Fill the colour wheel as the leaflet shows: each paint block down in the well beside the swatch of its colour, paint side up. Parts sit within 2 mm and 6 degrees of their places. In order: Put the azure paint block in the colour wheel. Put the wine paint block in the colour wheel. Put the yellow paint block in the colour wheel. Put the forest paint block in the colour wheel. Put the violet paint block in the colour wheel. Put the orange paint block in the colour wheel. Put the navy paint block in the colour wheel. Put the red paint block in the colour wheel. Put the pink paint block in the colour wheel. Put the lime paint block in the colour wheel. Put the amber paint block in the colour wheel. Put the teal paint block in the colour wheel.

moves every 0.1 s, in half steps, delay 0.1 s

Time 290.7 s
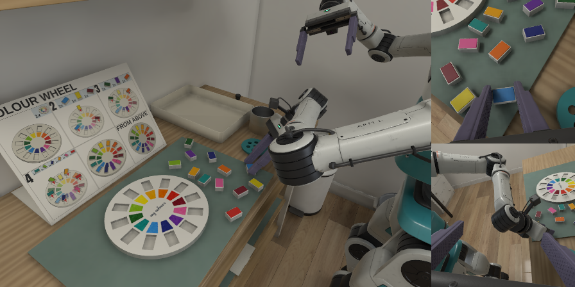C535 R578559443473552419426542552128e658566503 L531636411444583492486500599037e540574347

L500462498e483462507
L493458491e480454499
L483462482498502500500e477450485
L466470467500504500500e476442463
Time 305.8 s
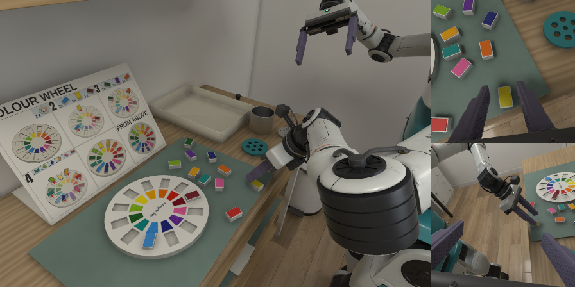C535 R578559443473552419426542552128e658566504 L534629396465586538573500568045e541551300

L502532500
L500526500
L500514500
hold
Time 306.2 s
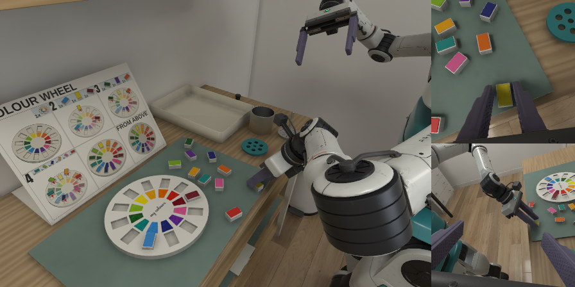C535 R578559443473552419426542552128e658566504 L534636396465586537573500569033e541554301

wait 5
L498500500
hold
hold
hold
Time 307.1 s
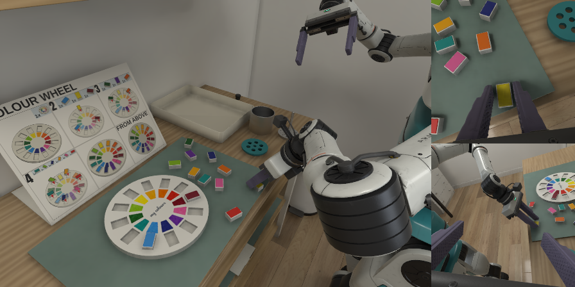C535 R578559443473552419426542552128e658566504 L534636396465586538573500568033e541554301

L500500500500500500467
hold
hold
hold
hold
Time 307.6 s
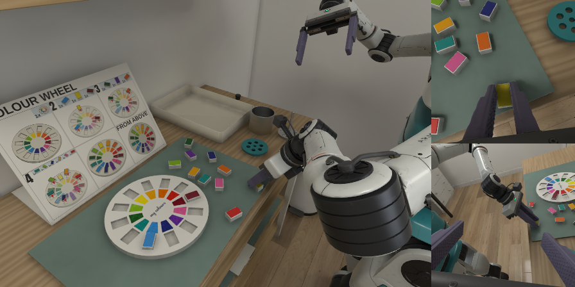C535 R578559443473552419426542552128e658566504 L534636396465586538573500568023e541554301

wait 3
L500480500
L498462500
L489458498500498500500
L475462496
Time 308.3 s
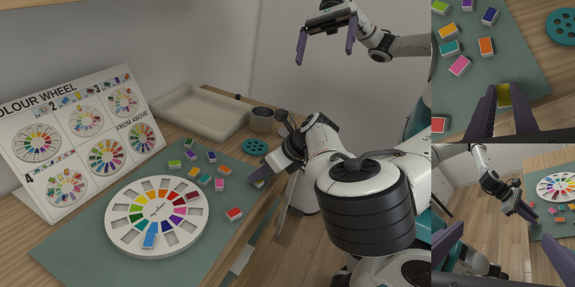C535 R578559443473552419426542552128e658566504 L533631396465586538573500569023e541553300

L448470492500496500500
L425478490500494500500
L409488486500492500500
L400496485500492500500
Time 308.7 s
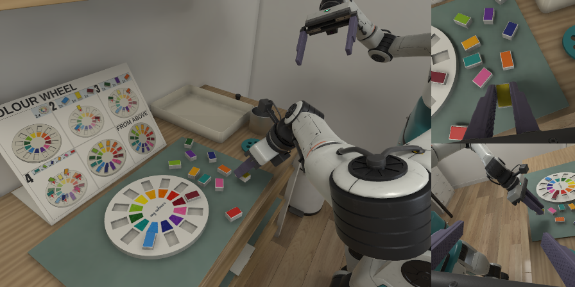C535 R578559443473552419426542552128e658566504 L521625394464586536570500571023e542549297

L396498484500490500500
L396500482500490502500e493488509
L396498482500492502500e492490511
L396498482500492502500
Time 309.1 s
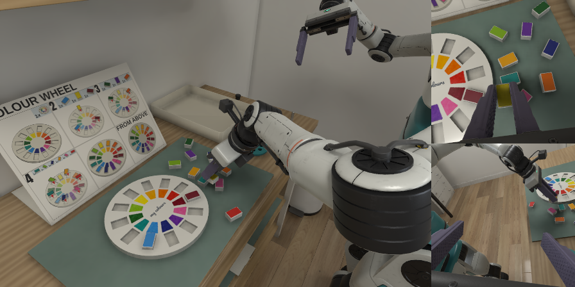C535 R578559443473552419426542552128e658566503 L497625390461586533565500576023e542546297

L396500484500490500500
L396498484500490502500
L396498484500492502500
L398502484500492502500
